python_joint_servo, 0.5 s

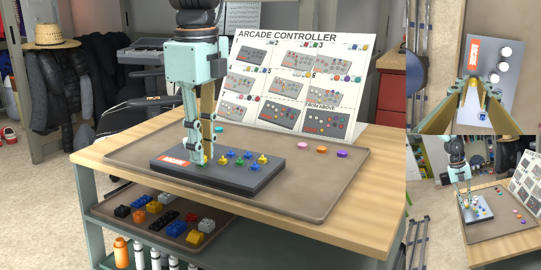R joints -15 47 115 0 18 -75, 701 175 66, 0 0 -100, 100 -1 0, 23. Torso joints 150. Camera 35 -286 418, 77 53 -36, 55 -83 -4
arm.servo_j([-0.255, 0.822, 2.005, 0.001, 0.318, -1.308])
arm.gripper.move(0.023)
torso.move(0.150)

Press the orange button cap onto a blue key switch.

arm.servo_j([-0.253, 0.814, 2.006, 0.009, 0.323, -1.316])
arm.gripper.move(0.038)
